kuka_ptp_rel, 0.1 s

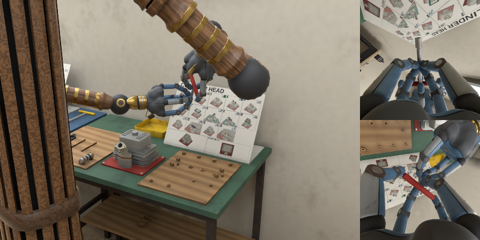R joints 47 48 -95 112 50 -68 0, 611 45 322, 22 51 -84, 38 74 55, 109, tips 0 -65 179, 15 0 180, 0 64 179, -14 0 180. L joints -65 -28 31 100 -136 -17 71, 616 89 258, 91 -42 0, 41 89 -17, 4, tips 0 11 177, 13 -4 176, 1 -13 177, -12 1 177. Torso joints 662. Base. Camera -500 -1137 807, 61 70 -36, 75 -66 0

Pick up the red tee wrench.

R: GRIP(105.5)
R: SET_thumb({thumb_x 0.0, thumb_y 2.7, thumb_z 0.0})
R: SET_index({index_x -4.2, index_y 0.0, index_z -2.5})
R: SET_middle({middle_x 0.0, middle_y -4.4, middle_z -0.5})
R: SET_ring({ring_x 3.2, ring_y 0.0, ring_z -2.1})
L: GRIP(0.0)
